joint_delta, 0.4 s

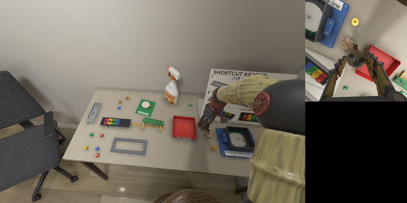R joints 2 9 34 95 -1 41 -39, 560 -21 115, 1 -1 -100, -61 79 -1, 59. Torso joints 249. Base. Camera 53 208 878, 62 14 -77, 22 -98 0

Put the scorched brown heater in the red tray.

R388513498486510498863494 B500500500
